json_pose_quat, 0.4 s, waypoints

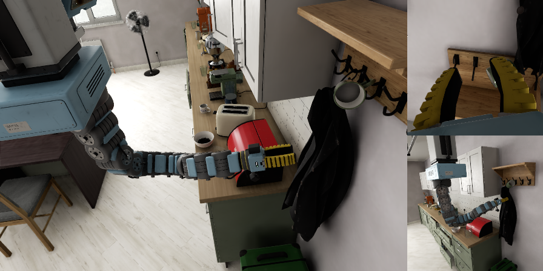R -43 -622 1483, -16 -97 17, 93 -21 -30, 46. Base. Camera -602 -360 2041, 79 1 -62, -8 -99 -11
{"arm": {"position": [-0.043, -0.622, 1.483], "rotation": [0.399, 0.422, 0.487, -0.653], "gripper": 0.046}, "base": [0.000, 0.000, 0.000]}

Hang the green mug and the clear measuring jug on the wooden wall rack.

{"arm": {"position": [-0.052, -0.593, 1.423], "rotation": [0.515, 0.591, 0.318, -0.533]}}
